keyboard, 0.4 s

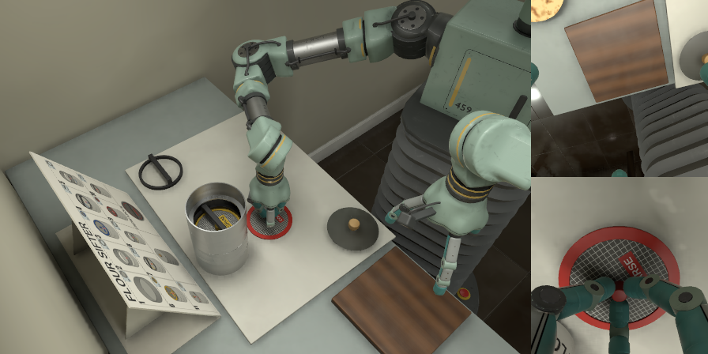R 14 908 629, 1 100 0, 89 0 -45, 10, tips 0 -13 146, 11 6 146, -12 6 146. L 289 655 400, 0 100 0, -79 0 62, 142, tips 0 82 147, 71 -41 147, -71 -41 147. Base. Camera 1795, 0 77 64, 100 -1 0

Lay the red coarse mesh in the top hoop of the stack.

R> r8 s1 x10 thumb 0 5 -3 index -6 -3 -4 middle 6 -3 -4
